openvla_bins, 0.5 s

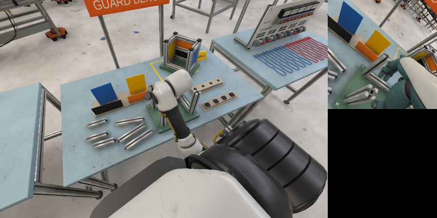R -9 -45 633, 2 56 83, -45 -74 50, 48, tips 15 15 125, 24 78 126, 7 79 126, -10 40 66, -21 39 59. Base. Head -35 55. Camera 766, 0 -57 -82

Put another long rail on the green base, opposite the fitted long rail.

128 128 127 128 128 128 128 128 128 128 128 128 128 128 128 128 128 128 128 128 128 128 116 181 118 128 128
